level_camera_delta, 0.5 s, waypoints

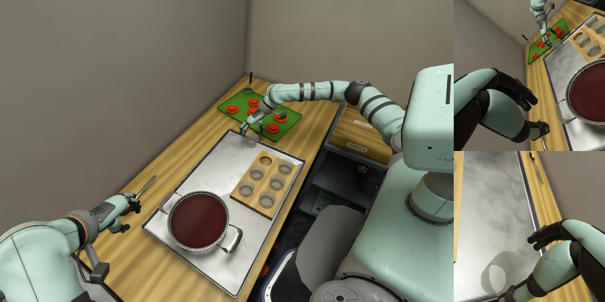R 103 682 694, 0 100 0, -97 0 -26, 76, tips 13 -5 105, 18 84 105, 3 83 105. L -225 464 203, 1 98 18, -31 18 -94, 27, tips 12 -19 105, 17 -58 105, 4 -59 105. Base. Camera 772, -1 76 65, 100 2 0

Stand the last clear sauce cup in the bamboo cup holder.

R502530504500499500497t500503500i500497500m500498500 L499501500500500500499t500500500i499500500m500500500 B500500500
